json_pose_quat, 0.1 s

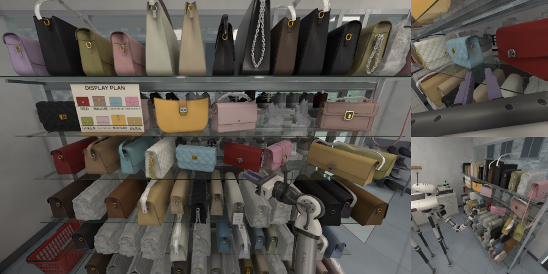R 776 -182 1172, 80 61 0, 61 -80 -1, 22. Base. Head 0 17. Camera 263 0 1496, 96 0 -29, 0 -100 0
{"arm": {"position": [0.776, -0.182, 1.172], "rotation": [0.228, -0.672, -0.224, -0.668], "gripper": 0.022}, "base": [0.000, 0.000, 0.000], "head": [-0.001, 0.299]}

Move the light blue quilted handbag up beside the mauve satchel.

{"arm": {"position": [0.775, -0.147, 1.172], "rotation": [0.285, -0.650, -0.282, -0.646], "gripper": 0.062}}
